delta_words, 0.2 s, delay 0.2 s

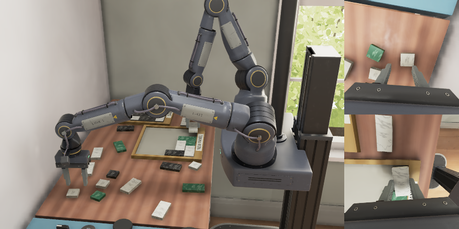R 80 808 1523, 0 100 0, 100 0 -2, 39. L -354 816 1117, 1 100 -1, -100 1 7, 52. Base. Camera 864, -1 44 90, 100 2 0

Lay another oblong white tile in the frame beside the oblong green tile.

R left 3 down 6 near 4 cw 6 close 8 L left 17 down 7 near 13 ccw 3 tipleft 1
